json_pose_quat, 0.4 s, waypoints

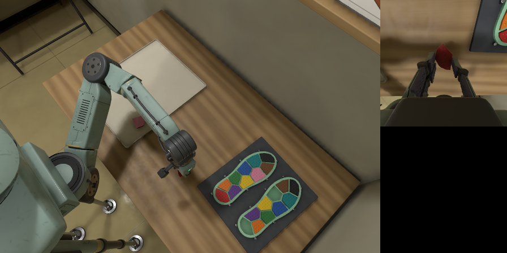R 518 -164 69, 0 1 -100, -4 -100 -1, 36. Base. Camera 390 -355 962, 27 30 -91, 75 -66 0
{"arm": {"position": [0.518, -0.164, 0.069], "rotation": [0.005, -1.000, 0.018, 0.002], "gripper": 0.036}, "base": [0.000, 0.000, 0.000]}

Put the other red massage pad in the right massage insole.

{"arm": {"position": [0.534, -0.289, 0.069], "rotation": [0.001, -0.977, -0.212, -0.002], "gripper": 0.027}}
